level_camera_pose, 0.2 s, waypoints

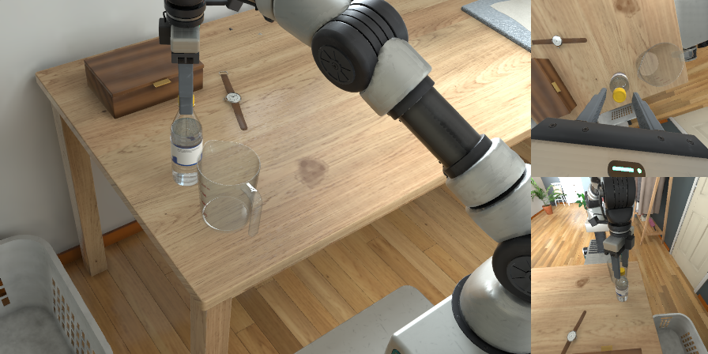R -90 729 940, 0 100 0, 9 0 -100, 61. Camera 946, 6 70 71, 100 -8 0
R477682485500600500509500400061

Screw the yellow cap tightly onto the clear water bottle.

R478680485500600499509499400066
